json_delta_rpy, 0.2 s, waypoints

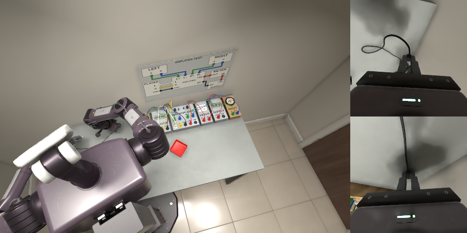R 514 -132 816, 15 -43 -89, 94 33 0, 11. L 504 113 923, 36 -56 -75, 85 -13 51, 11. Base. Camera -170 -156 2067, 38 -25 -89, -54 -84 0

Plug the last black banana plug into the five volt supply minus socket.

{"right": {"position": {"x": -0.3, "y": -0.8, "z": 12.0}, "rotation": {"roll": 0.8, "pitch": -1.1, "yaw": -0.3}, "grip": 0.00}, "left": {"position": {"x": -0.8, "y": 2.2, "z": 6.1}, "rotation": {"roll": 2.3, "pitch": -3.0, "yaw": -3.1}, "grip": 0.00}, "base": {"forward": 0.1, "left": 0.0, "turn_left": 0.0}}
